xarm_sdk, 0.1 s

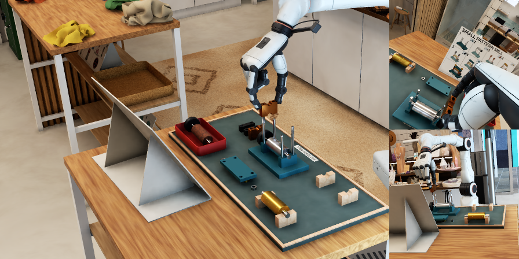R 584 68 191, -4 12 -99, 95 30 0, 28, tips 21 32 177, 21 99 178, 9 64 89, -14 61 80, -31 59 72. Camera 970 1722 994, -9 -88 -46, -99 14 -8
arm.set_servo_cartesian([584.2, 67.7, 191.2, 180.0, -7.2, 107.5])
arm.set_gripper_position(178)
arm.move_thumb(21.2, 31.7, 176.6)
arm.move_index(20.8, 98.9, 177.8)
arm.move_middle(9.4, 64.1, 88.8)
arm.move_ring(-14.2, 61.2, 79.6)
arm.move_little(-31.1, 59.3, 72.4)

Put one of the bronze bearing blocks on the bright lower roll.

arm.set_servo_cartesian([584.1, 68.0, 187.3, 180.0, -7.2, 107.5])
arm.set_gripper_position(84)
arm.move_thumb(22.5, 51.7, 172.4)
arm.move_index(23.6, 79.6, 173.2)
arm.move_middle(9.4, 63.7, 89.1)
arm.move_ring(-14.6, 60.9, 79.6)
arm.move_little(-30.6, 59.3, 72.4)
